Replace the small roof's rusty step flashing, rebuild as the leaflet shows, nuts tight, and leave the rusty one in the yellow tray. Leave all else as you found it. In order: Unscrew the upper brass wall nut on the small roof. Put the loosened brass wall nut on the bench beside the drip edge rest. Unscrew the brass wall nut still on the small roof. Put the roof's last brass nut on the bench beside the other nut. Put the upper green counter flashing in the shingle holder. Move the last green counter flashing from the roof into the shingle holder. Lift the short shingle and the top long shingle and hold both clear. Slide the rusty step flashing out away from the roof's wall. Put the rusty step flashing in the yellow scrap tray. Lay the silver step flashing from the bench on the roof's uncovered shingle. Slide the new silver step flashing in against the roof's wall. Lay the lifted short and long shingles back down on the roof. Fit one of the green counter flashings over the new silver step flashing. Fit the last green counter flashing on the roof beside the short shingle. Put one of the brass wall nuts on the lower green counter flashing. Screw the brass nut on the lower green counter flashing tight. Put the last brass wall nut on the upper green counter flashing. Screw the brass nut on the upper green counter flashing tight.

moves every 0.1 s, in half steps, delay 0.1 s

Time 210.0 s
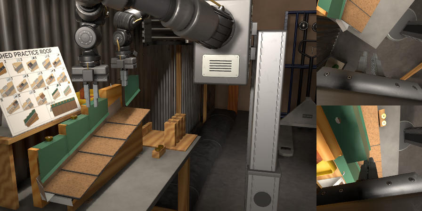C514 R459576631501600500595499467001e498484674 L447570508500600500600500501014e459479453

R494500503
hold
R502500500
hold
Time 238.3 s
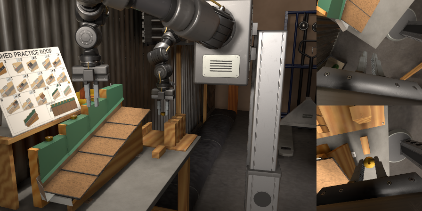C514 R506613649499600500596501471027e521516701 L447570508500600500600500501014e459479453

R452382497500474498500e491406491
R437392501500468498500e490416482
R421400505500460500500e491424481
R405416513500454500500e487440478
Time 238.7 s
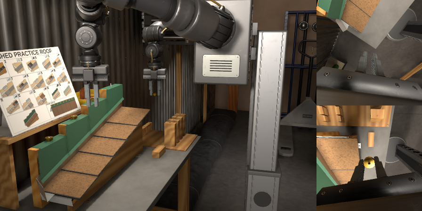C514 R494588649500600500600500493027e519496699 L447570508500600500600500501014e459479453

R395430517500450500500e476440466
R386446520500446500500e466442455
R382454524500444502500e459456450
R379460527500444502500e453472447
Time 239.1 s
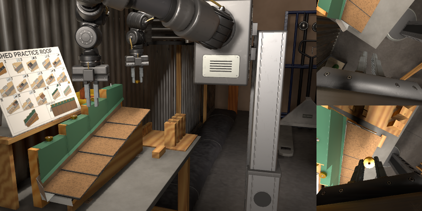C514 R471574653501600500595499531027e515483692 L447570509500600500600500501014e459479453

R383468528502446502500e448482440
R402498525502460502500e449510448
R422526521502476502500
R451536517
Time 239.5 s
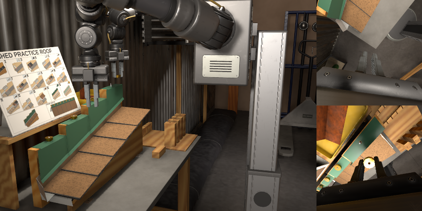C514 R447570659501600500579500561027e504479680 L447570508500600500600500501014e459479453

R476530511500496500500
R493518505
hold
hold
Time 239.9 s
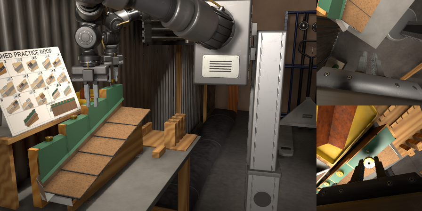C514 R442575661501600500577500564027e498484675 L447570509500600500600500501014e459479453

hold
R493500507
R488502514502500502500
R485508518
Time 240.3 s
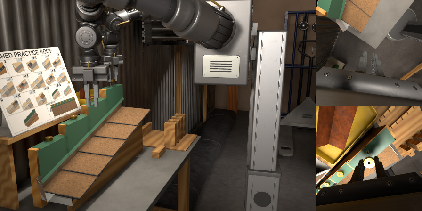C514 R441575662500600500577500564027e498485675 L447570508500600500600500501014e459479453

R488512516
R493514509
R500512502
R500506500
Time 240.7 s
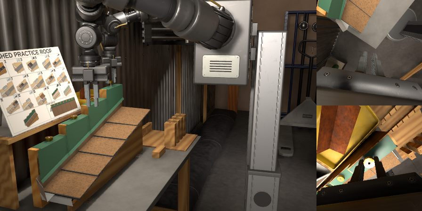C514 R439578665500600500577500564027e497487674 L447570508500600500600500501014e459479453

R500502500
hold
hold
R500504500
R500510500
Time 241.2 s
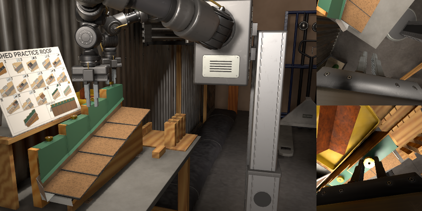C514 R439578665499600500577500564027e497487675 L447570508500600500600500501014e459479453

R500510500
R500508500500508500500
R502504500500540500500
R500502500500572500500
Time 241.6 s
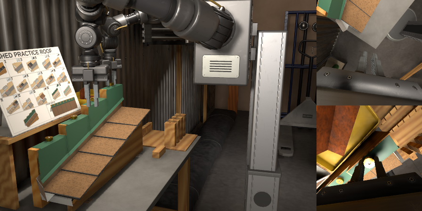C514 R439580665499600500578500562027e497489675 L447570508500600500600500501014e459479453

R500502500500590500500
R500504498500594500500
R500504498500592500500e500508502
R500504498500586500500e498500498
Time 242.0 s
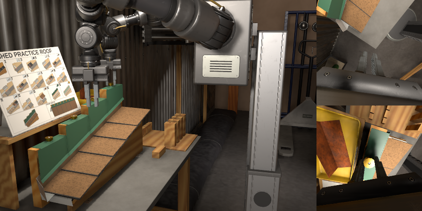C514 R439580665500600501600500506027e496493676 L447570508500600500600500501014e459479453

R500504500500556500500
hold
hold
hold
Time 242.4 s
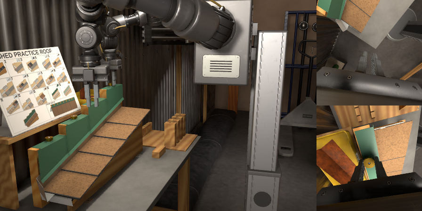C514 R439580665500600501594500465027e496493676 L447570508500600500600500501014e459479453

R500500500
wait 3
R500500500500500500511
hold
hold
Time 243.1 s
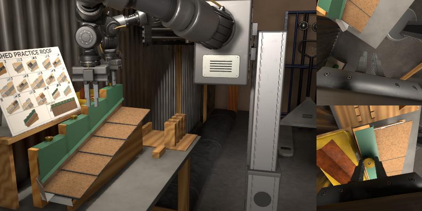C514 R439580665500600501594500465027e496493676 L447570508500600500600500501014e459479453

hold
hold
hold
R502500500
R508502497
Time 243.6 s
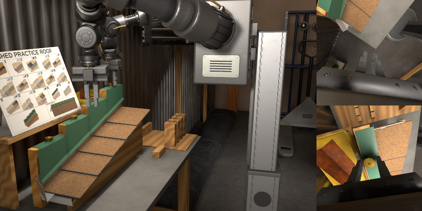C514 R439580665500600501594500465038e496493676 L447570508500600500600500501014e459479453

R514502500
R518500517
R523500525
R534500517
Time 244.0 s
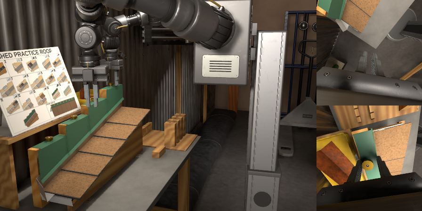C514 R441581666500600501594501465039e498493678 L447570508500600500600500501014e459479453

R542500502
R545500484
R533498468
R510496461e497482492
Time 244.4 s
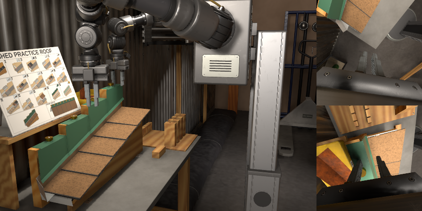C514 R449581667500600501594500465038e503492684 L447570509500600500600500501014e459479453

R490498458e483480475
R479500461e480490473
R474500468
R468500485
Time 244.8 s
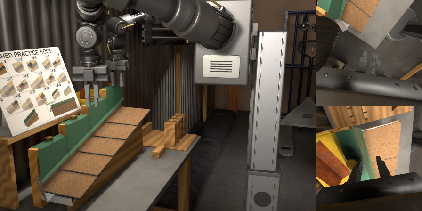C514 R448581658501600501594500465037e501490681 L447570508500600500600500501014e459479453

R459500502
R461500519
R471500530
R490500539
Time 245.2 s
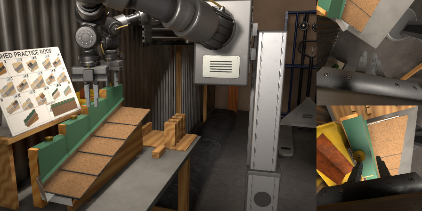C514 R441581658501600500594499466038e496491675 L447570508500600500600500501014e459479453

R508500546
R520500547 L503498505
R527500536
R534500519 L504498499
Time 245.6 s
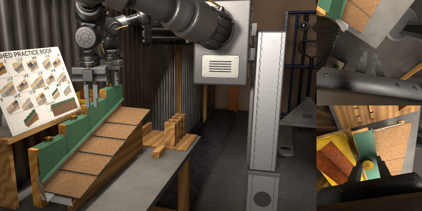C514 R441581666500600500594500465039e498491678 L446570509500600500600500501014e459479453

R540500500
R539498481
R529498470
R510498461
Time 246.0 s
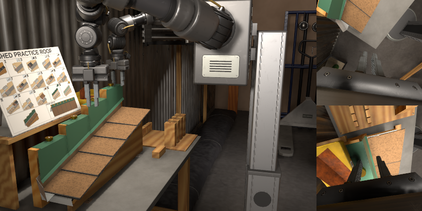C514 R449581667500600501593500464038e503491683 L447570509500600500600500501014e459479453

R490498456
R478498458e478494473
R472498468
R466500485
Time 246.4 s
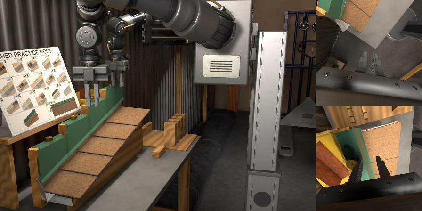C514 R448581658501600501594499465036e501490681 L447570508500600500600500501014e459479453

R459500502
R463500519
R473500531
R492500539
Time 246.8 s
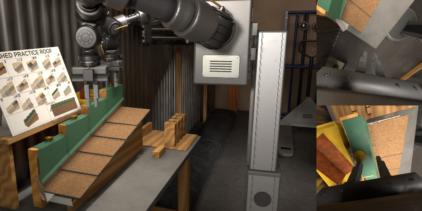C514 R440581658501600500594499466038e496491675 L447570508500600500600500501014e459479453

R510500546 L501498504
R520500545
R527500536
R536500519
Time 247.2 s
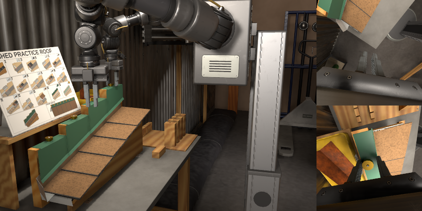C514 R441581667500600500594500465039e498491678 L446570509500600500600500501014e459479453

R540498500 L505500497
R537498481
R527498469
R507498463
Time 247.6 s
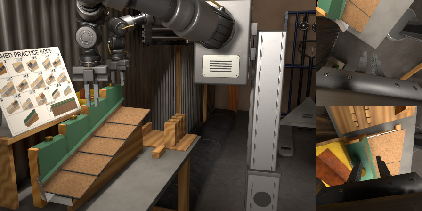C514 R449581667500600501593500464038e503491683 L447570509500600500600500501014e459479453

R492498454e484496482
R485498445e481496477
R479498451e478498473
R465502475e474502468
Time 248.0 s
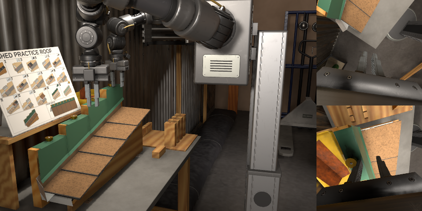C514 R448581657500600501594500465038e501490681 L447570508500600500600500501014e459479453

R456500508e476502468
R463500549
R475500565500486500500
R491500549502450500500 L500498502
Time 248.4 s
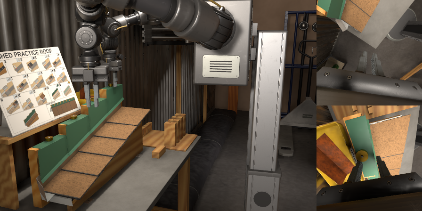C514 R439581660500600500594500467038e496491675 L447570508500600500600500501014e459479453

R501500518500416502500 L501498504
R504500503500406500500
R501498496500404500500e499492496
R499498496502402500500e502500502
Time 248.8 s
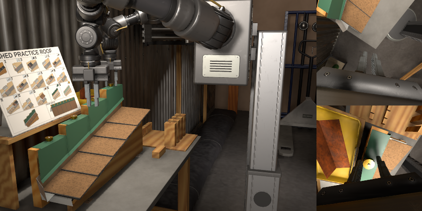C514 R439581665500600500596500526038e496489674 L447570509500600500600500501014e459479453

R498500498500418500500 L498502498
R500500502500456500500
hold
L502498500
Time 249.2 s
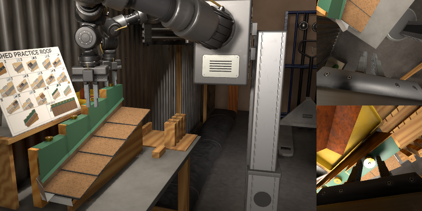C514 R439581665500600501574500568038e496488674 L447570508500600500600500501014e459479453

R500500500500500500500
hold
hold
R500500500500500500462
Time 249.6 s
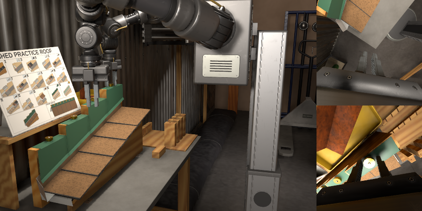C514 R439581665500600501574500568038e496488674 L447570508500600500600500501014e459479453

hold
hold
hold
hold
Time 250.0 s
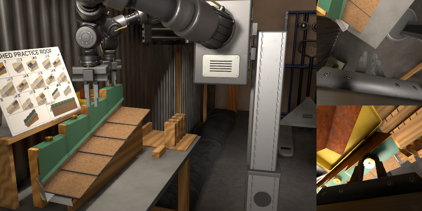C514 R439581665500600501574500568028e496488674 L447570508500600500600500501014e459479453

hold
R500500498500508500500
R500500498500528500500
R500500498500544500500
R500500498500550500500
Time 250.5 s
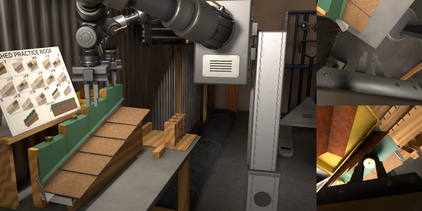C514 R439581665500600501582500557028e496489674 L447570509500600500600500501014e459479453

R500500498500550500500
R500500498500550500500
R500500498500550500500
R500500498500550500500
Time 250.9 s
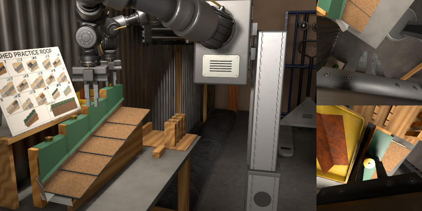C514 R439581665500600501597500522028e496491675 L447570509500600500600500501014e459479453

R500500498500550502500
R500500498500548502500
R500500498500548500500e500502500
R498500498500550500500e499494496
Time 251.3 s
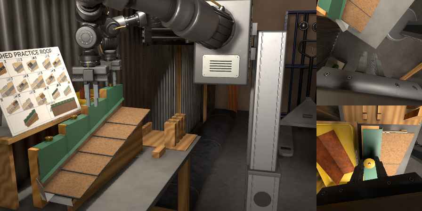C514 R439581665500600501599500485028e496494676 L447570509500600500600500501014e459479453

R498500498500550500500
R498500498500550500500
R498500498500550500500e502496500
R498500498500548502500
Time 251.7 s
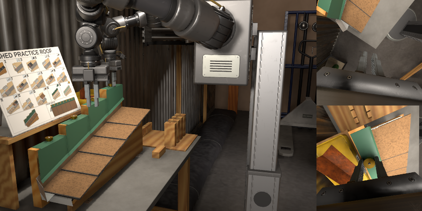C514 R439581665500600500586500449028e496494676 L447570509500600500600500501014e459479453

R498500498500548500500
R498500498500550500500e500502500
R498498498500550502500e498494498
R498498498500550502500
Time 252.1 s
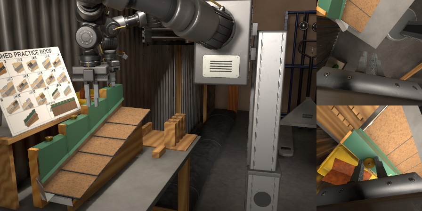C514 R439581665501600500561500421028e496494676 L447570509500600500600500501014e459479453

R498498498500550500500e500500500
R498498498500550500500e500494498
R498498498500544500500
R500500498500490500500
